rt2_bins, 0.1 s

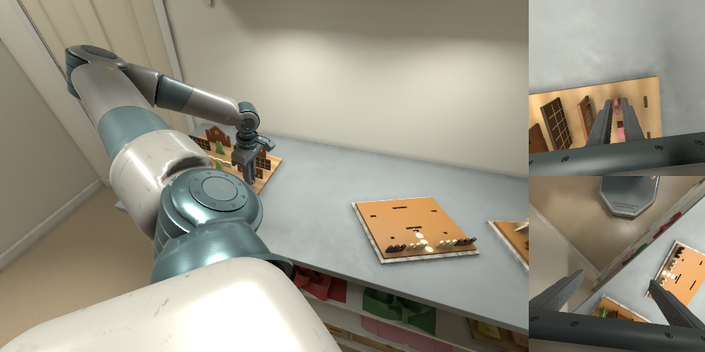R 601 -25 300, 0 0 -100, 0 100 0, 128. L 236 626 44, 0 0 -100, -74 -67 0, 18. Base. Head 69 43. Camera 83 80 604, 26 68 -68, 93 -36 0

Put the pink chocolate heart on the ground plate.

0 128 128 128 128 128 128 0 128 128 128 128 128 128 255 128 128 128 128 128
